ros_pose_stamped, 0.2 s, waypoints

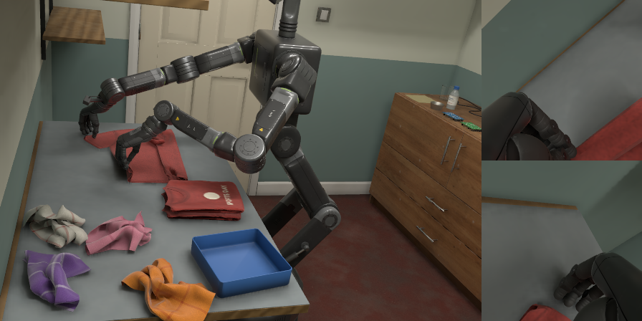R 675 -145 22, 0 1 -100, 67 -74 -1, 34, tips 15 22 124, 21 72 126, 4 71 126, -13 72 122, -28 74 109. L 545 209 63, 8 0 -100, -100 -1 -8, 0, tips 12 -47 122, 21 -47 125, 2 -51 127, -13 -47 121, -28 -49 110. Base. Camera 608 1755 784, -26 -88 -40, -97 22 13
right_pose: {position: {x: 0.6746, y: -0.1446, z: 0.0216}, orientation: {x: -0.932, y: -0.362, z: 0.000, w: 0.006}}
right_gripper: {position: 0.0344}
right_thumb: {thumb_x: 0.0149, thumb_y: 0.0221, thumb_z: 0.1243}
right_index: {index_x: 0.0207, index_y: 0.0718, index_z: 0.1257}
right_middle: {middle_x: 0.0043, middle_y: 0.0712, middle_z: 0.1255}
right_ring: {ring_x: -0.0129, ring_y: 0.0719, ring_z: 0.1216}
right_little: {little_x: -0.0275, little_y: 0.0738, little_z: 0.1092}
left_pose: {position: {x: 0.5452, y: 0.2091, z: 0.0629}, orientation: {x: -0.709, y: 0.704, z: -0.028, w: 0.030}}
left_gripper: {position: 0.0000}
left_thumb: {thumb_x: 0.0123, thumb_y: -0.0472, thumb_z: 0.1225}
left_index: {index_x: 0.0211, index_y: -0.0470, index_z: 0.1245}
left_middle: {middle_x: 0.0024, middle_y: -0.0506, middle_z: 0.1272}
left_ring: {ring_x: -0.0126, ring_y: -0.0470, ring_z: 0.1212}
left_little: {little_x: -0.0280, little_y: -0.0491, little_z: 0.1096}
base: {forward: 0.0000, left: 0.0000, turn_left: 0.000}

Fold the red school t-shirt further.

right_pose: {position: {x: 0.6749, y: -0.1458, z: 0.0209}, orientation: {x: -0.933, y: -0.360, z: -0.001, w: 0.001}}
right_gripper: {position: 0.0349}
right_thumb: {thumb_x: 0.0150, thumb_y: 0.0221, thumb_z: 0.1243}
right_index: {index_x: 0.0207, index_y: 0.0717, index_z: 0.1258}
right_middle: {middle_x: 0.0035, middle_y: 0.0716, middle_z: 0.1259}
right_ring: {ring_x: -0.0128, ring_y: 0.0712, ring_z: 0.1219}
right_little: {little_x: -0.0274, little_y: 0.0738, little_z: 0.1092}
left_pose: {position: {x: 0.5451, y: 0.2088, z: 0.0631}, orientation: {x: -0.709, y: 0.704, z: -0.029, w: 0.031}}
left_thumb: {thumb_x: 0.0204, thumb_y: -0.0812, thumb_z: 0.1015}
left_index: {index_x: 0.0181, index_y: -0.0275, index_z: 0.1142}
left_middle: {middle_x: 0.0054, middle_y: -0.0351, middle_z: 0.1191}
left_ring: {ring_x: -0.0125, ring_y: -0.0472, ring_z: 0.1216}
left_little: {little_x: -0.0278, little_y: -0.0494, little_z: 0.1096}
